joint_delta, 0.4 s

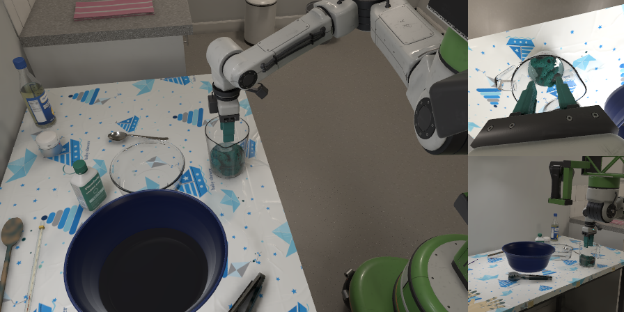R joints 98 95 -107 117 86 -73 19, 644 -368 138, 0 0 -100, 0 100 0, 40. Torso joints 403. Camera 759 392 820, -12 -69 -71, -99 17 1

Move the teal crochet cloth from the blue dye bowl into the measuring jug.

R517579596514612451482540 T499
